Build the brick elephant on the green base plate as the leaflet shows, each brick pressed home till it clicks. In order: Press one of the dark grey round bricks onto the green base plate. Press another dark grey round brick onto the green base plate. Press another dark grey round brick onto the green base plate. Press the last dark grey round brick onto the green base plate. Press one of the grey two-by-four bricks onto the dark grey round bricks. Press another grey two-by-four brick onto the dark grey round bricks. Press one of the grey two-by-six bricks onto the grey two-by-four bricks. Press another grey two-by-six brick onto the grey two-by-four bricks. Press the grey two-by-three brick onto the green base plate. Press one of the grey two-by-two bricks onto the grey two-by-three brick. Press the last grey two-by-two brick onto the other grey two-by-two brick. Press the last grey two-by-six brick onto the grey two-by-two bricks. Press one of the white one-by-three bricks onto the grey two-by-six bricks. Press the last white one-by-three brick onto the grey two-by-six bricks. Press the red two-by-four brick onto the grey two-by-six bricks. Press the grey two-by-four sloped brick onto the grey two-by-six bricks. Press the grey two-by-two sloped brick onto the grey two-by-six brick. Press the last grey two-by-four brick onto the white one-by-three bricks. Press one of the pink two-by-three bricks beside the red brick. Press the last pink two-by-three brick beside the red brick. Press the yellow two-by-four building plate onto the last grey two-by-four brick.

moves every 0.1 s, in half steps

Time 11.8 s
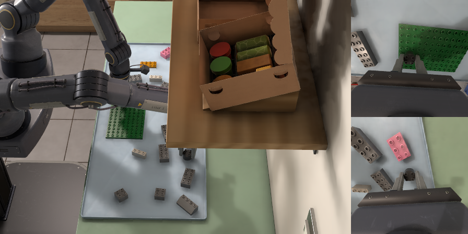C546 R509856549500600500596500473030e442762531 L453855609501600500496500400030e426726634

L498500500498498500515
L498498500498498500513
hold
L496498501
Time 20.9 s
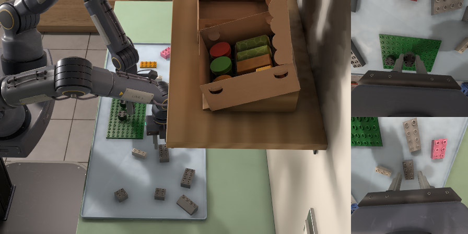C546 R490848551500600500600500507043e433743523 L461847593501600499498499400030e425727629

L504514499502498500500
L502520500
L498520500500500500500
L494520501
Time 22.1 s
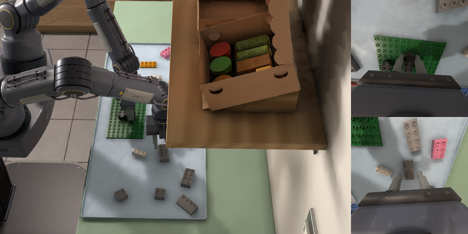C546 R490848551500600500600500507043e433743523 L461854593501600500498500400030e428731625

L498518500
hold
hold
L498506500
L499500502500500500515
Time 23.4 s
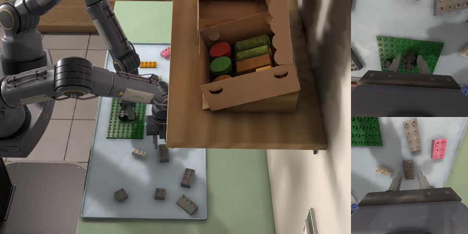C546 R490848551500600500600500507043e433743523 L461851593501600500498500400043e427729627

L573462512
L595478515
L606492519500498500500
L608496518
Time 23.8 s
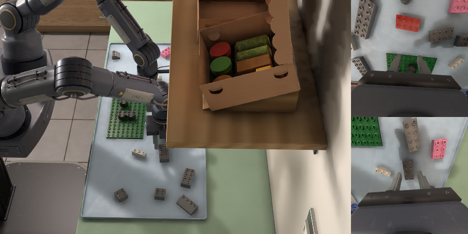C546 R491848551500600500600500507043e433743523 L480845596501600500499500400043e432734631

L607500516500498500500
L605504515
L605508517500498500500
L597510517
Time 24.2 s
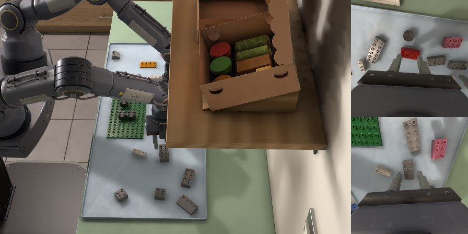C546 R490848551500600500600500507043e433743523 L502845600500600500500500400043e441749631

L571512513
L543512508
L519508501
L504502501
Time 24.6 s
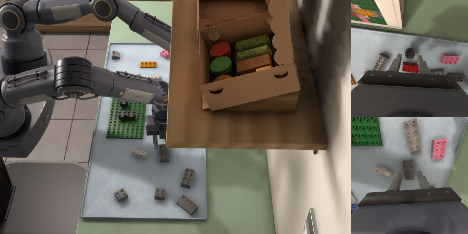C546 R490848551500600500600500507043e433743523 L513848601500600500501500400043e445762629

hold
hold
L498510500
L496522501
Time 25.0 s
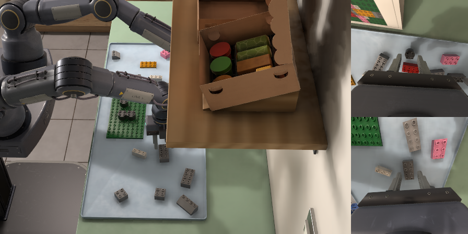C546 R490848551500600500600500507043e433743523 L513849601500600500501500400043e445762629

L496530501
L496528501
L498524500
L498518500
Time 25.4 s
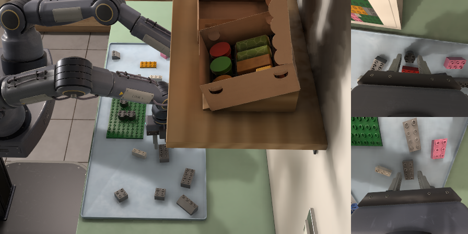C546 R490848551500600500600500507043e433743523 L513855601500600500501500400043e446765629

hold
hold
hold
L498498500500500500460
L498498500500500500460
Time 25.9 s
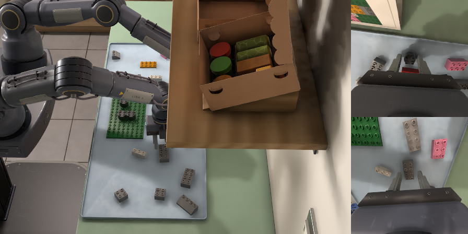C546 R490848551500600500600500507043e433743523 L513856601500600500501500400043e446766629

L496500501500500500460
hold
hold
L498496500500500500469
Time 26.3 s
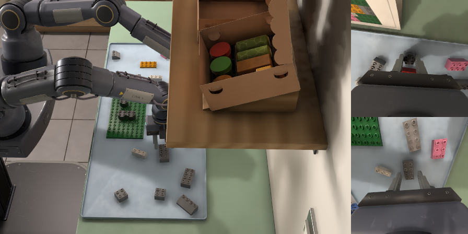C546 R490848551500600500600500507043e433743523 L513856601500600500501500400030e446766629

hold
L498498500
hold
L499500502
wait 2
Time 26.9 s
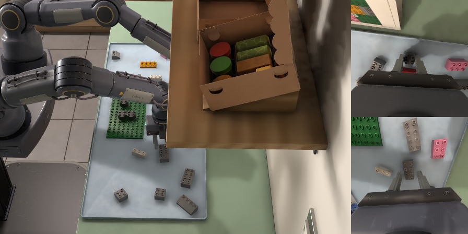C546 R490848551500600500600500507043e433743523 L513856601500600500501500400030e446766629

hold
hold
hold
L496498501
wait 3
L496488501
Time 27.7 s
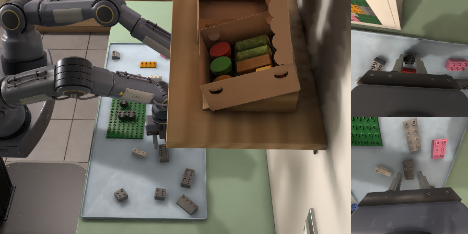C546 R490848551500600500600500507043e433743523 L513856601500600500501500400030e446766629

L492474502
L474456504
L449448509
L421454514500502500500
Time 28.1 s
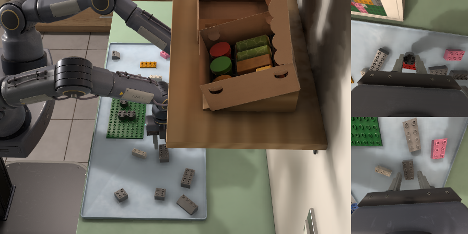C546 R491848551500600500600500507043e433743523 L508849602500600500501500400030e443756631

L401468517
L395482518e461420533
L395488518500502502500e462432528
L395494516500504502500
